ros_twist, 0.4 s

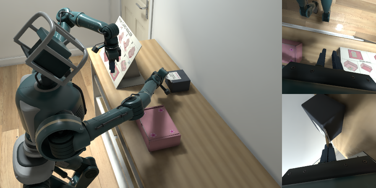R 654 253 94, 63 69 -35, -50 3 -86, 0. L 342 224 209, 0 0 -100, 2 100 0, 20. Base. Camera 73 -940 989, 27 74 -62, 95 -32 4

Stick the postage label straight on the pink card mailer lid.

right_twist: {linear: {x: -0.105, y: -0.042, z: 0.118}, angular: {x: -0.01, y: 0.05, z: 0.02}}
right_gripper: {position: 0.000}
left_twist: {linear: {x: 0.000, y: 0.000, z: 0.000}, angular: {x: 0.00, y: 0.00, z: 0.00}}
left_gripper: {position: 0.020}
cmd_vel: {linear: {x: 0.000, y: 0.000}, angular: {z: 0.000}}
